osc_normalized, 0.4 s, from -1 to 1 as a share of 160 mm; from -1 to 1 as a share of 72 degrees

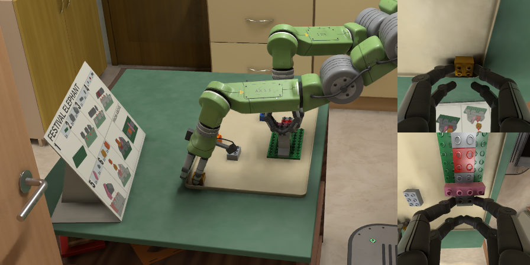R 434 126 851, -2 21 -98, -100 -2 2, 26, tips 18 -19 146, 18 23 146, -18 5 141, -18 -6 141. L 666 279 790, 34 -1 -94, 1 100 0, 29, tips 19 22 146, 18 -23 147, -18 -22 146, -18 22 146. Base. Camera 264 1584 1762, 23 -82 -53, -97 -23 -7

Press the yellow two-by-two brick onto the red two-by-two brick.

[-0.001, 0.001, 0.045, 0.000, 0.000, 0.000, 0.49, -0.001, -0.062, 0.015, 0.000, 0.073, 0.011, 0.000, 0.062, 0.020, 0.000, -0.057, 0.020, -0.018, -0.014, 0.017, 0.003, -0.001, -0.007, 0.84, 0.000, -0.125, -0.078, 0.000, 0.194, -0.124, 0.000, 0.190, -0.120, 0.000, -0.188, -0.114, 0.000, 0.000, 0.000]
